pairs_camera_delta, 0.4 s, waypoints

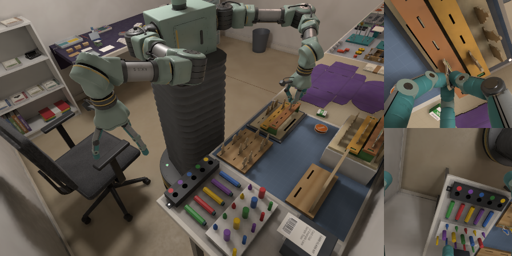R -207 45 670, 9 72 69, 84 -42 34, 142, tips 0 -82 147, 71 41 147, -71 41 147. L 474 -128 1042, 3 70 71, -71 -49 51, 0, tips 0 9 146, 5 -4 145, -6 -4 145. Base. Camera 781, -9 -72 -68

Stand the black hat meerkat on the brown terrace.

R: position x=-1 y=+0 z=+0 rotation rx=+0.0 ry=+0.0 rz=+0.0 index index_x=+0 index_y=+0 index_z=+0 | L: position x=+1 y=+6 z=+6 grip=+2 thumb thumb_x=+0 thumb_y=-14 thumb_z=-8 index index_x=-16 index_y=+11 index_z=-12 middle middle_x=+15 middle_y=+9 middle_z=-11 | base forward=+0 left=-1 turn_left=+0.0
